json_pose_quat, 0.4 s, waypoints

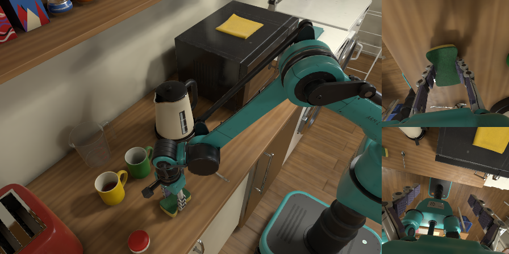R 496 -15 485, 0 0 -100, 0 -100 0, 116. L 516 530 21, -1 0 -100, 100 0 -1, 45. Camera 180 809 846, 45 -51 -74, -78 -62 -4
{"right": {"position": [0.496, -0.015, 0.485], "rotation": [0.001, 1.000, 0.000, -0.001], "gripper": 0.116}, "left": {"position": [0.516, 0.530, 0.021], "rotation": [0.002, -0.708, -0.706, 0.004], "gripper": 0.045}}

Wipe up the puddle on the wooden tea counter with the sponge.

{"right": {"position": [0.497, -0.016, 0.485]}, "left": {"position": [0.527, 0.500, 0.021], "rotation": [-0.002, -0.708, -0.706, 0.000], "gripper": 0.042}}
